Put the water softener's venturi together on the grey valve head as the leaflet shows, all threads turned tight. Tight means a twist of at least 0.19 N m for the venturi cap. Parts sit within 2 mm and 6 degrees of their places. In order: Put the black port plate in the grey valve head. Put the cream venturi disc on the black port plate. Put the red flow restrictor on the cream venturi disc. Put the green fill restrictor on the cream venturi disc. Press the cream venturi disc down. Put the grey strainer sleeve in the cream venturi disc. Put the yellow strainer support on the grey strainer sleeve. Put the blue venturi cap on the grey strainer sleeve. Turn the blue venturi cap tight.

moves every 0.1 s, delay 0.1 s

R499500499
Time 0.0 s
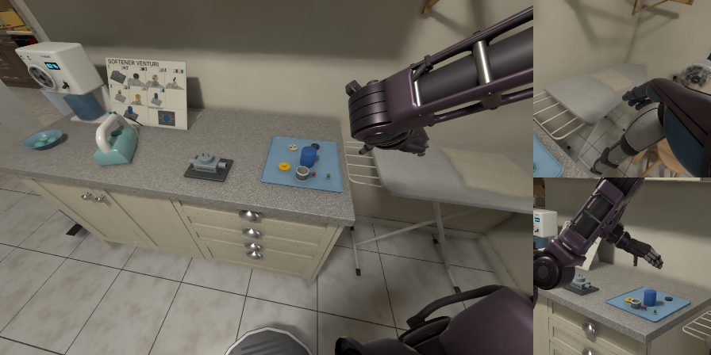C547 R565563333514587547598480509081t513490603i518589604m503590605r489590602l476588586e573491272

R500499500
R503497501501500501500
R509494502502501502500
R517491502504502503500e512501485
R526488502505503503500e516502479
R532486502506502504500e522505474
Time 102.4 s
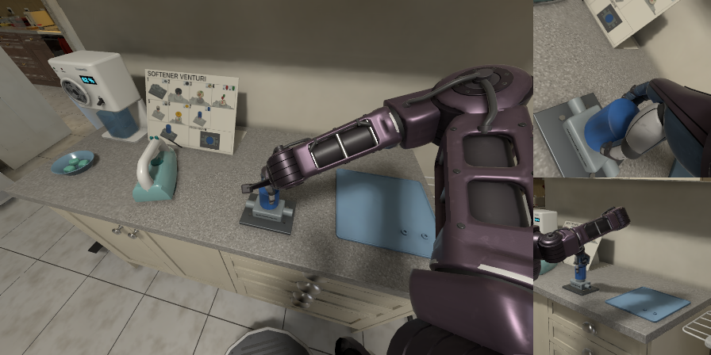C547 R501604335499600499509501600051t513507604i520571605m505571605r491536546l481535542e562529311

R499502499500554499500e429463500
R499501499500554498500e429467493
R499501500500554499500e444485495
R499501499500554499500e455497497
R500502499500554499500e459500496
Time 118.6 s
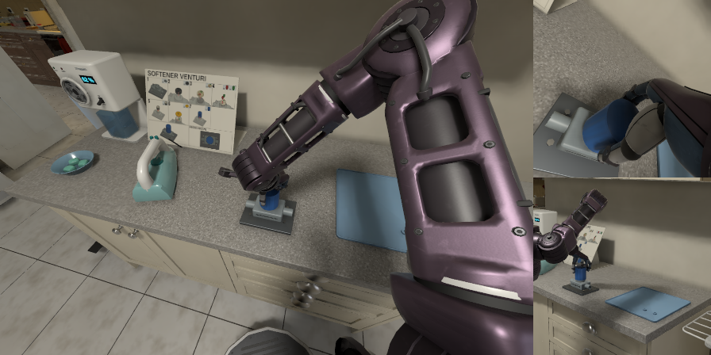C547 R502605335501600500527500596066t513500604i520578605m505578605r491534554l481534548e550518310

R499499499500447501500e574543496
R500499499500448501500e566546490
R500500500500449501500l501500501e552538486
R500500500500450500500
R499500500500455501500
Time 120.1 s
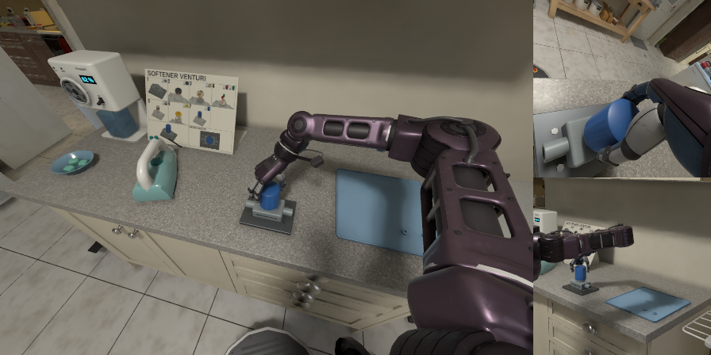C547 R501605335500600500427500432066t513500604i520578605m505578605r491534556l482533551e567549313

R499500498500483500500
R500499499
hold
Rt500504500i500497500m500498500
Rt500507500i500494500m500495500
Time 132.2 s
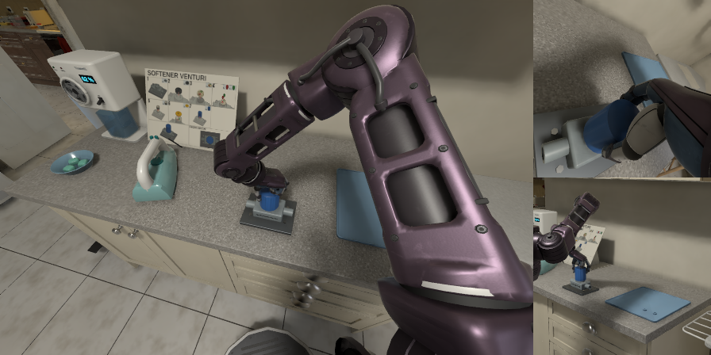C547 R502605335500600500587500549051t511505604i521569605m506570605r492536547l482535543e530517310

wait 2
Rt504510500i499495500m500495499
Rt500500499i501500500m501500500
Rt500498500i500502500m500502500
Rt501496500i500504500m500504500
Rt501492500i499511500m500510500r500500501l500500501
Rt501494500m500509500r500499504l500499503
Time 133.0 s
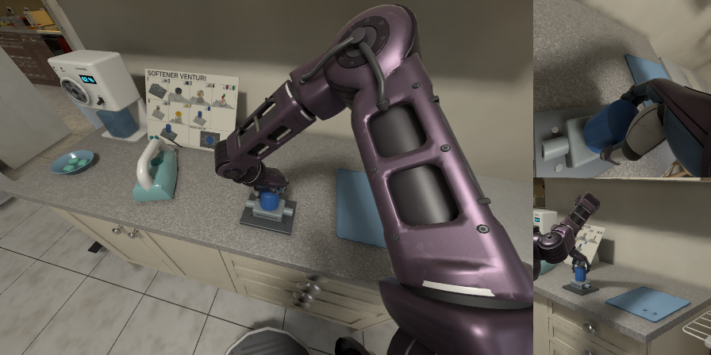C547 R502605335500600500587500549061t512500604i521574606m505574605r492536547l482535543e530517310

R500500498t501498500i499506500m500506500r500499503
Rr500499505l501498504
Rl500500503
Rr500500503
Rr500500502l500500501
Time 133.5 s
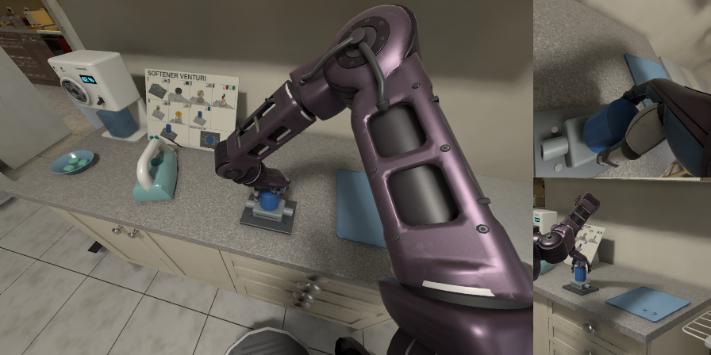C547 R502605335500600500587500548070t513498604i520580606m505580605r492534553l482533548e530518310

Rl501499502
Rr500500501
R499495499
R499487499r500499501e500490495
R500476500502499501500e499477487
R501465501505498503500e506469481
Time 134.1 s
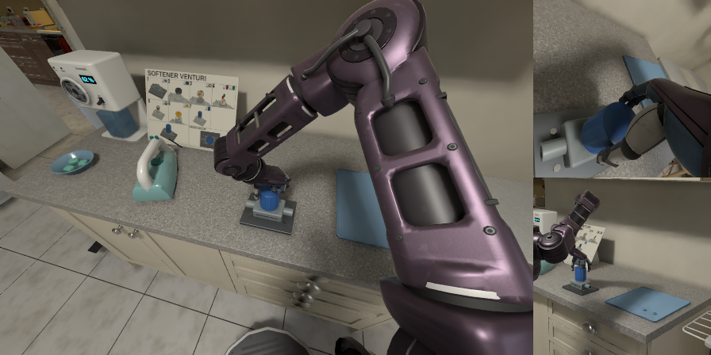C547 R502601335500600501587500549070t513498604i520580606m505580605r492534555l482533550e530513307

R507459507512496507500
R514460517519494511500
R521467526523492515500e550485486
R523477530524491517500e560503494
R524485532524491518500e569523501
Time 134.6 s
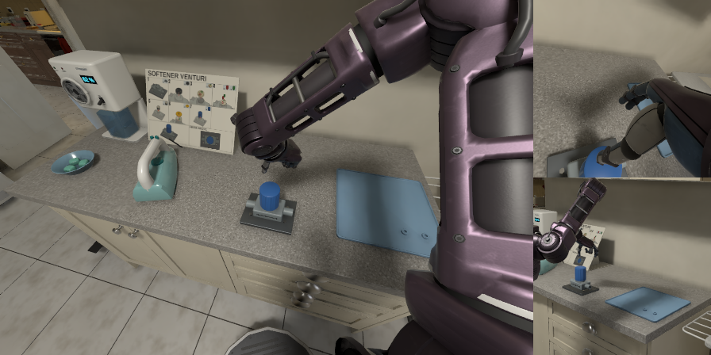C546 R510581349473590535580500560070t513498604i520580606m505580605r492533555l482533550e551503300

R523489534522492517500e572540503
R521492532519494515500e565545501
R519494528515495512500e550542498
R515495522511497509500e534531496
R510496515507498505500e521521496
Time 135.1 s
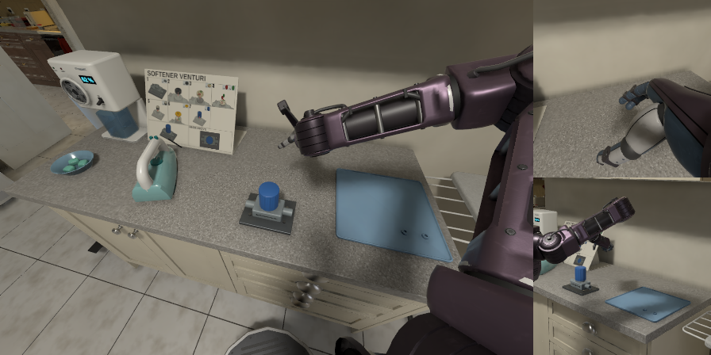C547 R519577363452570552574501568070t513498604i520580606m505580605r492533555l482533550e579522300

R506498508504499502500e513513497
R502499503
hold
hold
hold
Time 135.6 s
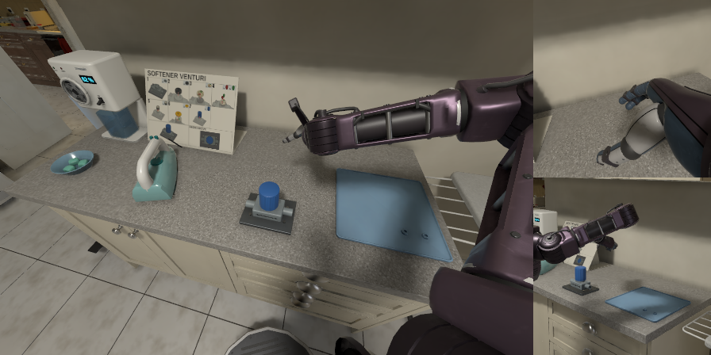C547 R521577366450567554573500568070t513498604i520580606m505580605r492533555l482533550e582525299

hold
hold
hold
hold
hold
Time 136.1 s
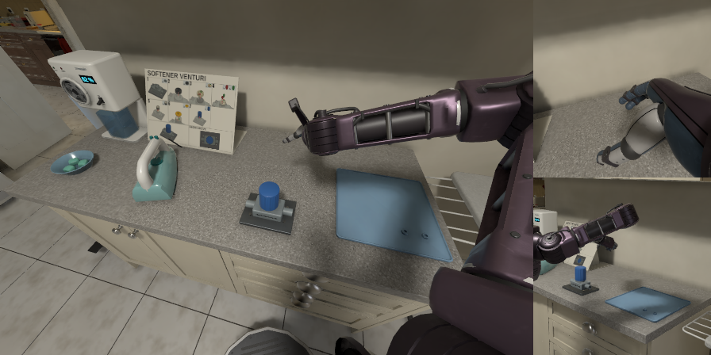C547 R521577366450567554573500568070t513498604i520580606m505580605r492533555l482533550e582525299

done
